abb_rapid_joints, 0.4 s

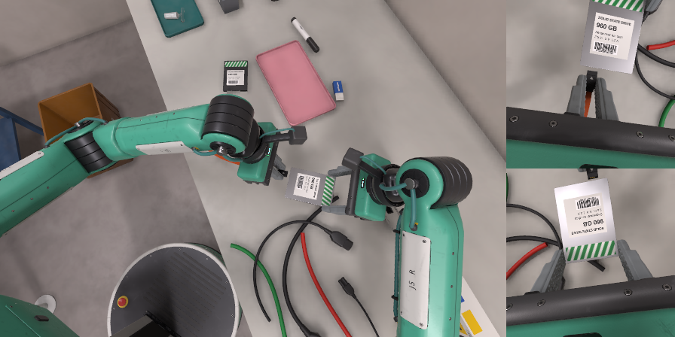R joints 61 43 -47 87 -86 101 -69, 623 -250 107, -15 44 -88, 95 32 1, 69. L joints 61 2 -53 88 -123 94 -4, 601 -131 106, 13 -41 -90, -95 -32 1, 13. Torso joints 599. Camera 454 -187 666, 21 18 -96, 54 -84 -4
T_ROB_R: MoveAbsJ [61.2,42.9,-46.8,87.3,-85.9,101.4,-69.3], vmax, fine, tool0;
T_ROB_R: g_MoveTo 68.9;
T_ROB_L: MoveAbsJ [60.9,2.3,-53.3,88.5,-122.6,94.2,-3.7], vmax, fine, tool0;
T_ROB_L: g_MoveTo 12.8;
Set_torso [598.7];

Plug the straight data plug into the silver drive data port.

T_ROB_R: MoveAbsJ [61.2,42.9,-46.8,87.2,-85.9,101.4,-69.3], vmax, fine, tool0;
T_ROB_R: g_MoveTo 58.9;
T_ROB_L: MoveAbsJ [60.7,1.9,-52.9,87.3,-121.9,93.8,-4.0], vmax, fine, tool0;
T_ROB_L: g_MoveTo 0.0;
